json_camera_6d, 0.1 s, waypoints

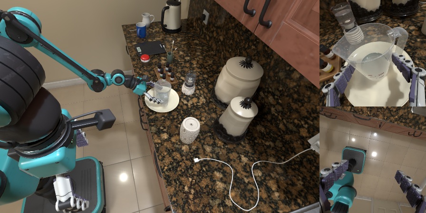R -160 136 351, -3 62 78, 26 76 -59, 116. L 7 -66 948, 83 31 46, 6 78 -62, 95. Camera 751, 3 -62 -78
{"right": {"position": [-0.160, 0.136, 0.351], "rotation": [0.964, -0.189, 0.186, 0.263, 0.761, -0.593], "gripper": 0.116}, "left": {"position": [0.007, -0.066, 0.948], "rotation": [0.551, -0.543, -0.634, 0.057, 0.782, -0.620], "gripper": 0.095}}

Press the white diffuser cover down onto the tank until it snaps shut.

{"right": {"position": [-0.160, 0.136, 0.351], "rotation": [0.964, -0.190, 0.185, 0.264, 0.761, -0.593], "gripper": 0.116}, "left": {"position": [-0.016, -0.076, 0.936], "rotation": [0.550, -0.541, -0.636, 0.056, 0.784, -0.618], "gripper": 0.095}}
